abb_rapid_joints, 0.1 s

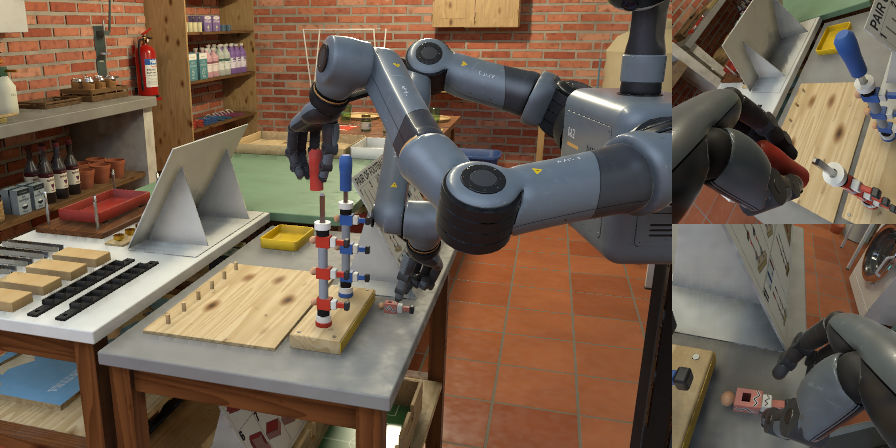R joints 104 43 -127 111 -88 75 29, 399 -197 48, 33 -9 -94, -54 -84 -11, 16, tips 17 24 123, 26 69 125, 6 44 74, -13 40 66. L joints 72 37 -43 103 73 -80 17, 571 -54 335, 1 0 -100, -55 83 -1, 15, tips 17 -32 123, 25 -63 125, 6 -65 124, -14 -59 121. Torso joints 611. Base. Camera 520 1105 586, 2 -96 -29, -100 -2 0
T_ROB_R: MoveAbsJ [104.5,43.5,-127.2,110.5,-87.7,75.4,28.8], vmax, fine, tool0;
T_ROB_R: g_MoveTo 16.3;
T_ROB_R: Set_thumb [17.0,23.7,123.4];
T_ROB_R: Set_index [25.5,68.8,124.7];
T_ROB_R: Set_middle [5.6,44.2,74.5];
T_ROB_R: Set_ring [-13.1,40.2,66.3];
T_ROB_L: MoveAbsJ [72.3,36.8,-43.0,103.1,73.2,-80.5,17.2], vmax, fine, tool0;
T_ROB_L: g_MoveTo 14.8;
T_ROB_L: Set_thumb [16.9,-32.4,123.3];
T_ROB_L: Set_index [24.9,-62.8,124.7];
T_ROB_L: Set_middle [5.6,-64.6,124.2];
T_ROB_L: Set_ring [-13.6,-58.8,121.3];
Set_torso [611.0];
Set_base [0.0,0.0,0.0];

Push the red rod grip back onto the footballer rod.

T_ROB_R: g_MoveTo 16.1;
T_ROB_R: Set_thumb [17.1,23.6,123.4];
T_ROB_R: Set_index [25.8,68.8,124.7];
T_ROB_R: Set_middle [5.6,44.2,74.6];
T_ROB_R: Set_ring [-13.3,39.9,66.0];
T_ROB_L: MoveAbsJ [72.4,35.7,-43.6,103.9,71.8,-79.6,19.0], vmax, fine, tool0;
T_ROB_L: g_MoveTo 0.0;
T_ROB_L: Set_thumb [17.9,-41.4,120.3];
T_ROB_L: Set_index [24.9,-57.8,123.2];
T_ROB_L: Set_middle [5.6,-58.5,122.0];
T_ROB_L: Set_ring [-13.7,-58.7,121.3];
